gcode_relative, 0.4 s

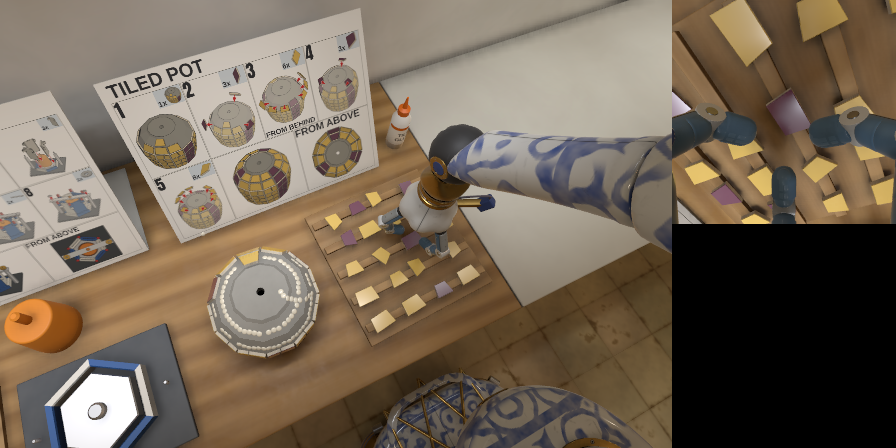R 529 21 51, 0 -1 -100, -58 81 -1, 39, tips 0 -29 132, 23 14 132, -23 13 132. Base. Camera 355 304 713, 34 -22 -91, -44 -90 5

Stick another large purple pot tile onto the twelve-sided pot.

G91 G1 X1.3 Y0.1 Z-21.0 A0.0 B0.0 C0.0 S40.8
